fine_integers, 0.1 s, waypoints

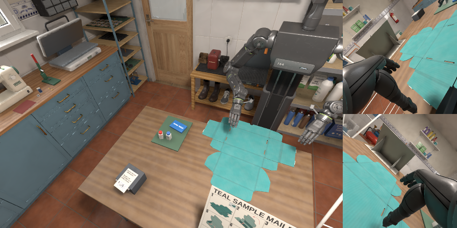R 450 -178 966, 43 7 -90, 88 17 44, 81, tips 13 -10 103, 18 89 104, 3 90 105, -11 90 102, -24 88 86. L 401 179 986, 19 -8 -98, -91 35 -21, 81, tips 12 11 103, 18 -89 104, 3 -90 105, -11 -90 102, -24 -88 86. Base. Camera 1242 -66 1832, -56 -42 -71, -53 85 -9
45009,-17849,96583,17904,21557,4930,8060,1257,-1040,10301,1770,8910,10423,334,8971,10524,-1052,9005,10213,-2366,8795,8569,40051,17862,98557,-17116,24817,-2694,8060,1242,1088,10300,1773,-8907,10424,334,-8956,10524,-1053,-9007,10211,-2365,-8792,8571,0,0,0

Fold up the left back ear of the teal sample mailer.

45033,-18011,96562,17918,21566,4946,8060,1322,-1063,10323,1776,8898,10428,330,8961,10529,-1056,8989,10218,-2367,8783,8577,40057,17688,98582,-17027,24804,-2642,8057,1318,1104,10267,1773,-8906,10425,333,-8955,10525,-1055,-9011,10210,-2365,-8790,8572,-1422,1622,-99
